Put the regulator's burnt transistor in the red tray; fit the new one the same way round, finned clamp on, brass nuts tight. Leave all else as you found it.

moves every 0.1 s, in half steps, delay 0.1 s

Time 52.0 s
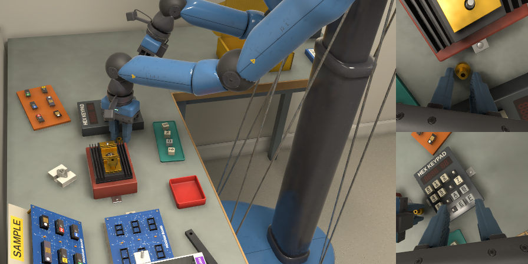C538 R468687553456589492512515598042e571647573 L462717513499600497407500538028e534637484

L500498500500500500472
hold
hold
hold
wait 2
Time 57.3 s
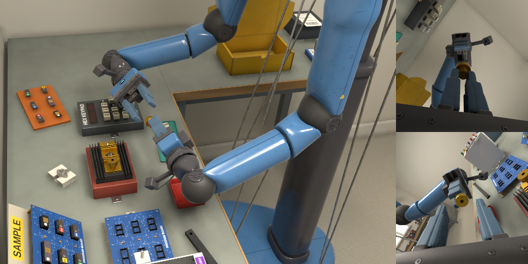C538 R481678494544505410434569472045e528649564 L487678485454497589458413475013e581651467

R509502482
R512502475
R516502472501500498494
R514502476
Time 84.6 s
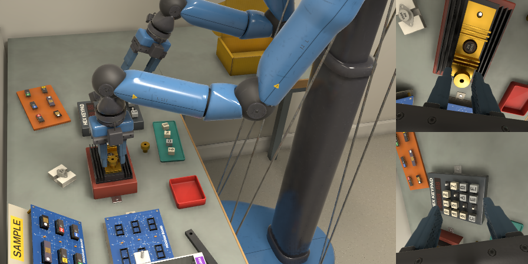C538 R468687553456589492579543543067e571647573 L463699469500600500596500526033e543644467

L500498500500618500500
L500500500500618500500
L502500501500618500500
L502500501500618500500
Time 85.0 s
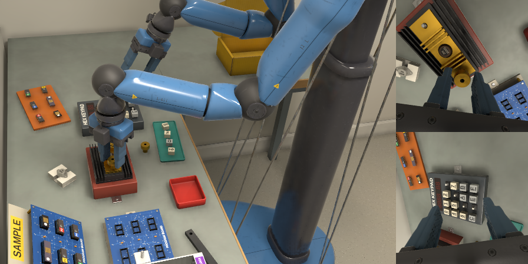C538 R468687553456589492579543543067e571647573 L463699469500600500581500441033e543644467

L500500500500616500500
L500500500498618499500
L500498500498618499500
L500498500500618500500
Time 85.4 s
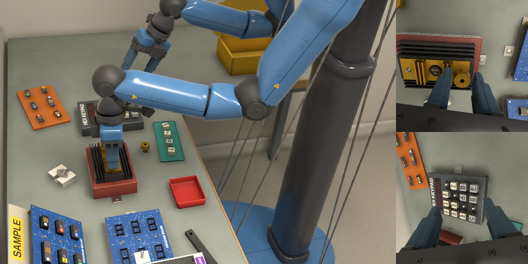C538 R468687553456589492579543543067e571647573 L463699469500600500504500400033e543644467

L500500500500618500500
L500500500500616500500
L500500500500618500500
L500500500500618500500
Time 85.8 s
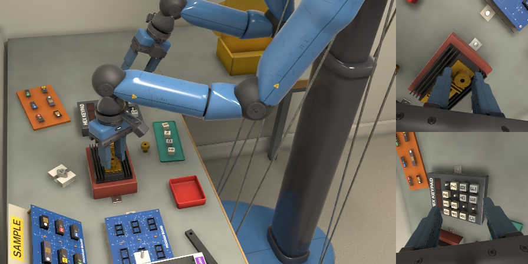C538 R468687553456589492579543543067e571647573 L463699469500600500425500434033e543644467

L500500500500618500500
L500498500500618500500
L500498500500616500500
L500500500500616500500
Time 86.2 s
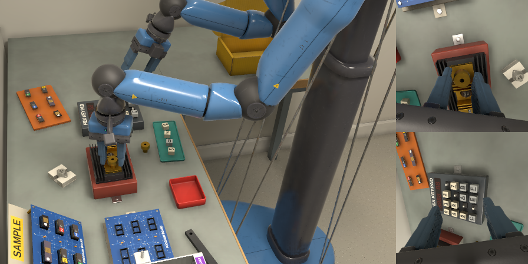C538 R468687553456589492579543543067e571647573 L463699469500600500402500518033e543644467

L500500500500618500500
L500500500500618500500
L500498500500610500479
L500498500500568500500
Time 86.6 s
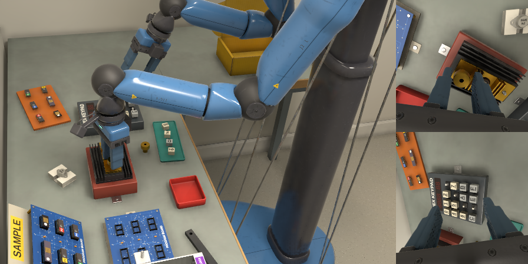C538 R468687553456589492579543543067e571647573 L463699469500600500453500588033e543644467

L500500500500524500500
hold
hold
hold
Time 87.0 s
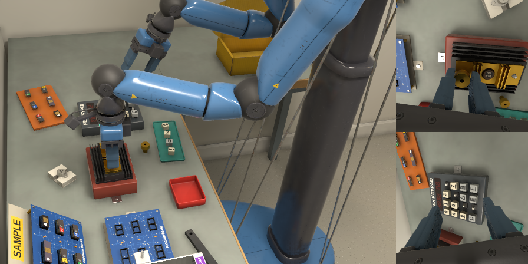C538 R468687553456589492579543543067e571647573 L463699469500600500481500598025e543644467

hold
hold
L502498501500450500500
L502498501500400500500
L502498501500384500500
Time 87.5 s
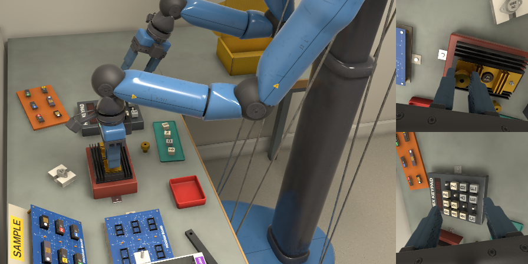C538 R468687553456589492579543543067e571647573 L463699469500600500456500590024e543644467

L502498501500384500500
L502498501500382500500
L502498501500382500500
L500498500500382500500
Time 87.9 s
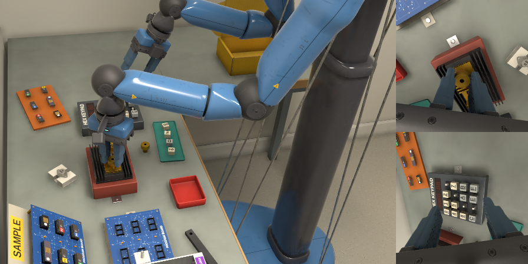C538 R468687553456589492579543543067e571647573 L463699469500600500403500523024e543644467

L500498500500382500500
L500498500500382500500
L500498500500382500500
L500498500500382500500
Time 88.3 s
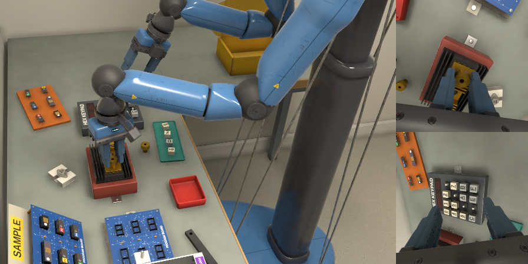C538 R468687553456589492579543543067e571647573 L463699469500600500422500438024e543644467

L500498500498382499500
L500498500498382499500
L500498500500382500500
L500498500500382500500
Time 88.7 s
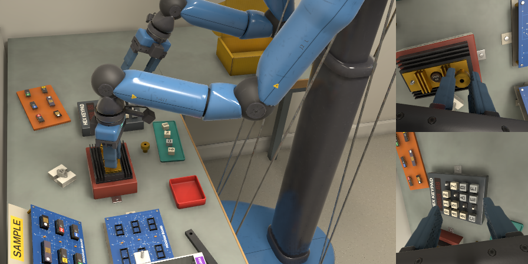C538 R468687553456589492579543543067e571647573 L463699469500600500500500400024e543644467

L500498500500382500500
L500498500500382500500
L500498500500382500500
L500498500500382500500
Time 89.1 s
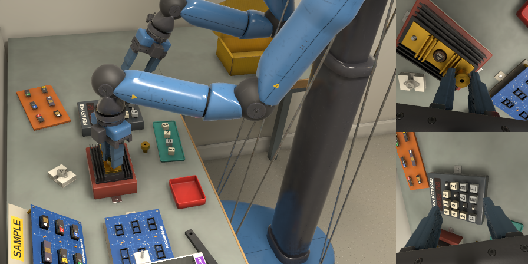C538 R468687553456589492579543543067e571647573 L463699469500600500578500437024e543644467

L500498500500382500500
L500498500500382500500
L500498500500382500500
L500498500500382500500
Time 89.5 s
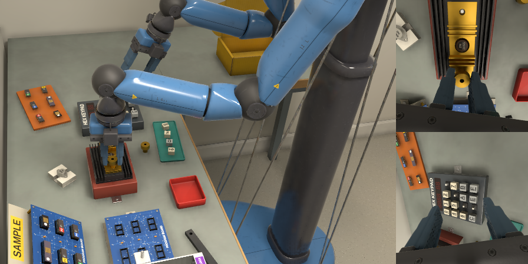C538 R468687553456589492579543543067e571647573 L463699469500600500597500522024e543644467

L500498500500384500500
L500498500500384500500
L502498501500390500510
L502500501500432500509
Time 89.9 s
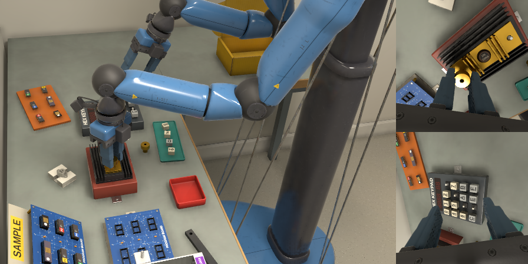C538 R468687553456589492579543543067e571647573 L463699469499600500545500589024e543644467

L502500501501476498500
hold
L500498500500508500500
L500498500500550500500
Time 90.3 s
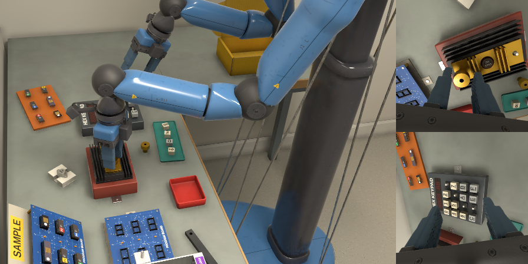C538 R468687553456589492579543543067e571647573 L463699469500600500526500597033e543644467

L500500500500594500500
L500500500500614500500
L500500500500618500500
L500500500500618500500
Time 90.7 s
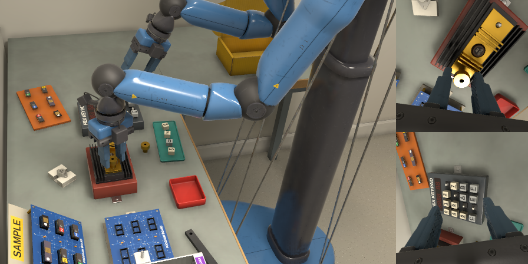C538 R468687553456589492579543543067e571647573 L463699469500600500582500557033e543644467

L500500500500618500500
L500498500500618500500
L500498500500618500500
L500500500500618500500
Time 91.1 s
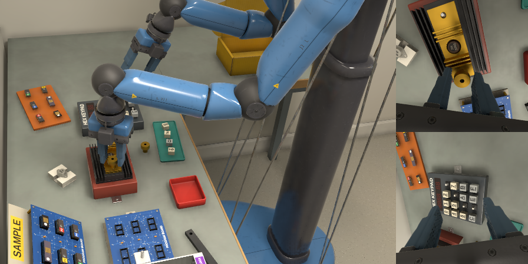C538 R468687553456589492579543543067e571647573 L463699469500600500596500471033e543644467

L500500500500618500500
L502500501500618500500
L502500501500618500500
L500500500501616498500
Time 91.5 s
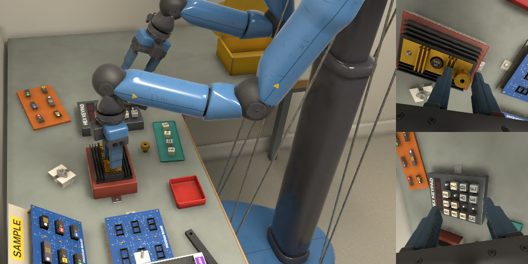C538 R468687553456589492579543543067e571647573 L463699469500600500537500407033e543644467

L501500498500618500500
L501498498500618500500
L500498500500618500500
L500500500500618500500
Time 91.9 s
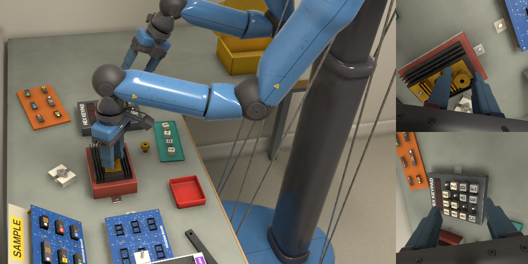C538 R468687553456589492579543543067e571647573 L463699469500600500450500413033e543644467

L500500500500618500500
L500500500500618500500
L500500500500618500500
L500500500500616500500
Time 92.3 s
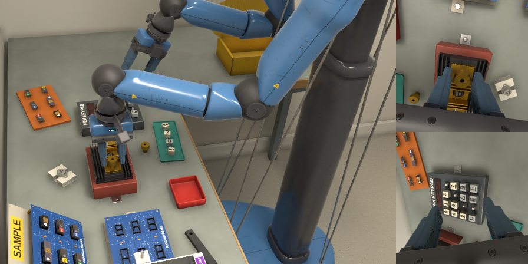C538 R468687553456589492579543543067e571647573 L463699469500600500401500485033e543644467

L500498500500616500500
L500498500500618500500
L500498500500618500500
L500500500500618500500
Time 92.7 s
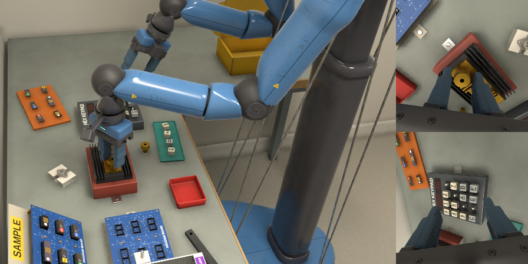C538 R468687553456589492579543543067e571647573 L463699469500600500426500568033e543644467

L500500500502610501479
L500500500502568501500
hold
hold
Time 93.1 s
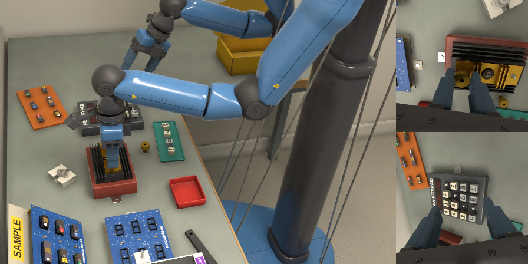C538 R468687553456589492579543543067e571647573 L463699469500600500481500598025e543644467

hold
hold
L500500500500450500500
L500500500500400500500
L500500500498384499500
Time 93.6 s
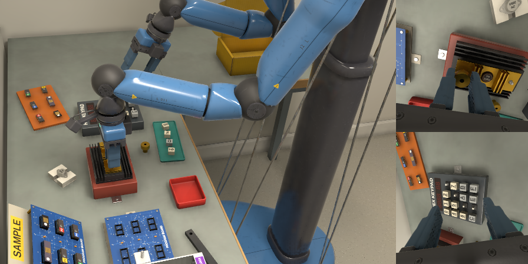C538 R468687553456589492579543543067e571647573 L463699469500600500456500590024e543644467

L500500500498384499500
L502500501500384500500
L502500501500382500500
L500500500500382500500
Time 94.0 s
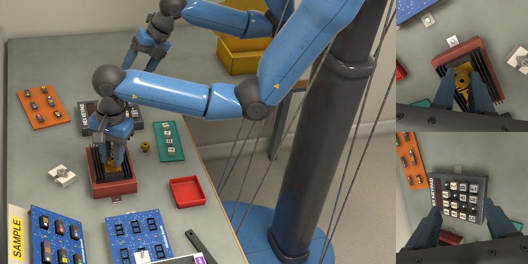C538 R468687553456589492579543543067e571647573 L463699469500600500403500523024e543644467

L500500500500382500500
L500500500500382500500
L500500500500382500500
L500500500500382500500
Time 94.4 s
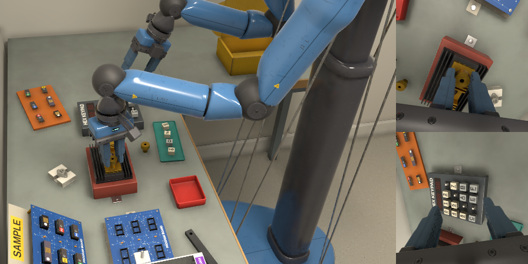C538 R468687553456589492579543543067e571647573 L463699469500600500422500438024e543644467

L500500500500382500500
L500500500500382500500
L500500500500382500500
L500500500500382500500
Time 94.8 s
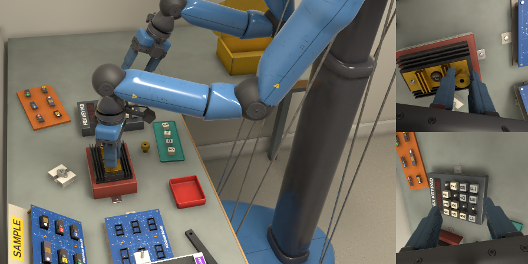C538 R468687553456589492579543543067e571647573 L463699469500600500499500400024e543644467

L500500500500382500500
L500500500500382500500
L500500500500382500500
L500500500500382500500
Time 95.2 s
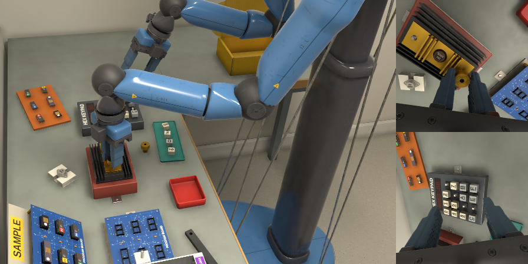C538 R468687553456589492579543543067e571647573 L463699469500600500578500437024e543644467

L500500500500382500500
L500500500500382500500
L500498500500382500500
L500498500500382500500
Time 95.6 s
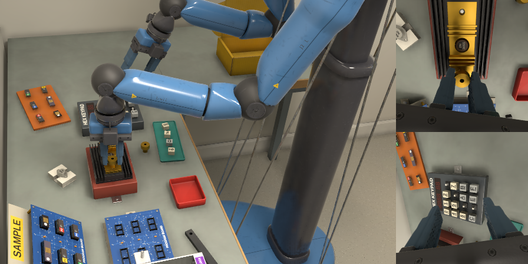C538 R468687553456589492579543543067e571647573 L463699469500600500598500522024e543644467

L500496500500382500500
L500494500500382500500
L500492500499390502500
L502494501499432502500
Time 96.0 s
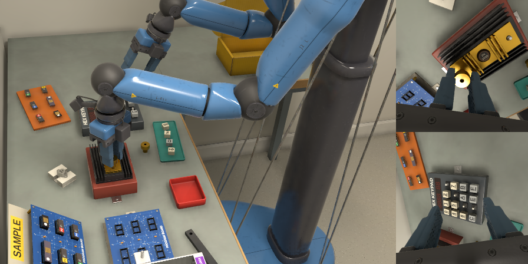C538 R468687553456589492579543543067e571647573 L463698469500600500544500590024e543644467

L502498501
hold
hold
hold
L504492502500506500500
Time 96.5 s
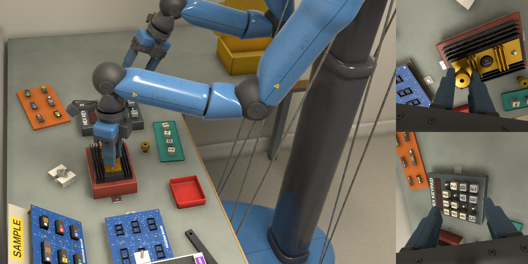C538 R468687553456589492579543543067e571647573 L463698469500600500526500597024e543644467

L511488505500516500500
L527492513500542500500
L544502524501568498500
L555520529501588498500
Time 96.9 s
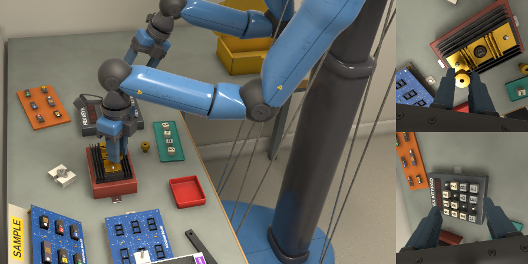C538 R468687553456589492579543543067e571647573 L467696471500600500548500588024e546645467

L560538532500600500500
L560548532500606500500
L557554528500606500500
L550554525500598500500
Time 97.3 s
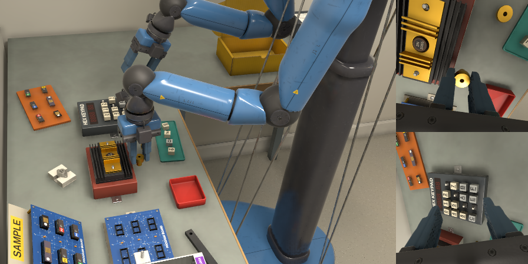C538 R468687553456589492579543543067e571647573 L480705478500600500595500530024e558649468

L542548523500584500500
L528538516503556499500
L514528507503530499500
L506518501500512500500
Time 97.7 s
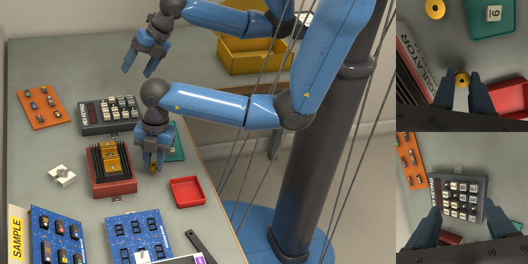C538 R468687553456589492579543543067e571647573 L488715483500600500597500477024e566650468

L502510501500504500518
L500504500500500500500
L500500500
hold
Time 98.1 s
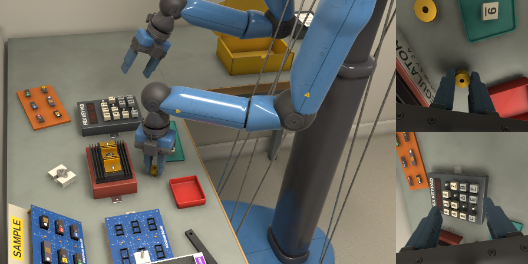C538 R468687553456589492579543543067e571647573 L489717483500600500597500474024e567650468

hold
hold
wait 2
L500494500
R501500498 L501486498500504500500
